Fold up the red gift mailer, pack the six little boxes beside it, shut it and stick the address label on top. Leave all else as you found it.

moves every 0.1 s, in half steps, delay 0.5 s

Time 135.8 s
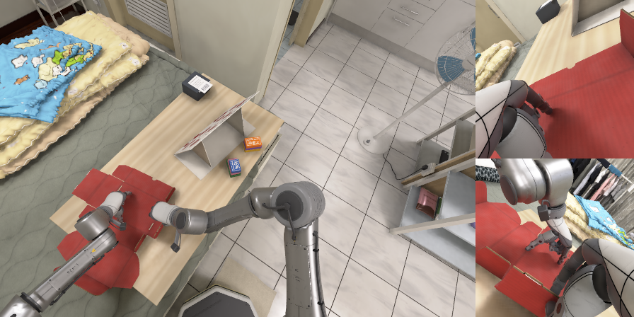C564 R447727293490599505410489542001t517533622i521552622m507549568r489547560e546627285 L401754310499600501494501400073t509510632i516390635m507453580r489456571e374674205

Rt498492504i498511500m500500506
Ri499507500r500498504
hold
hold
Rt500499500
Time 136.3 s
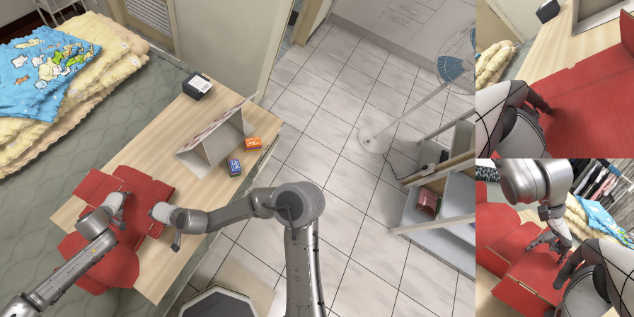C564 R447727293490599505410489542023t515520623i517573623m507546576r489545567e546627285 L401754310499600501494501400073t509510632i516390635m507453580r489456571e374674205

R500484500
R500448500t500499501e495448476
R500430498e497432468
R498452498e497456478
Rt500501499e496490494
R500500502t500502498
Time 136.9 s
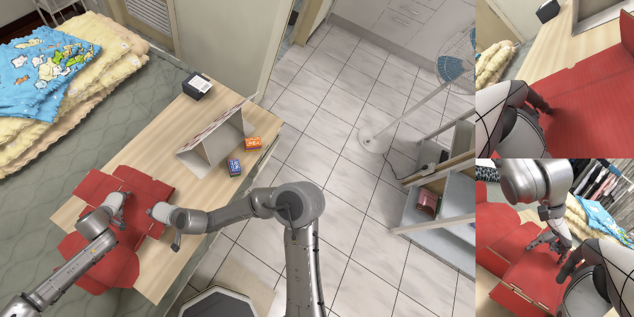C564 R447727293490599505410489542032t513515626i517580623m507547580r489543571e546626284 L401754310499600501494501400073t509510632i516390635m507453580r489456571e374674205

Rt501502497
Rt501502497
Rt501503497
Rt500502499i500501501m500500501
Rt499497505i501507507m499501511r500499504
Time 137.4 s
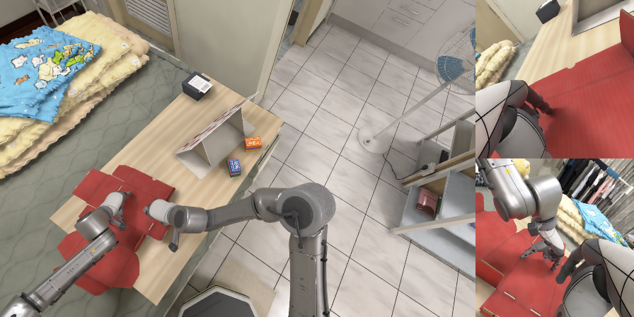C564 R447717293490599505410489542032t513515626i517580623m507547580r489543571e546617280 L401754310499600501494501400072t509510632i516391635m507453580r489456571e374674205

Rt497486511i502519512m498509531r500501524
Rt495477510i504525510m498537549r498526553
Rt496477505i507522504m500561542r498556554
Rm501554522r498567532
Rt499493499i504504499m502529504r502540508
Rm501511499r502518498
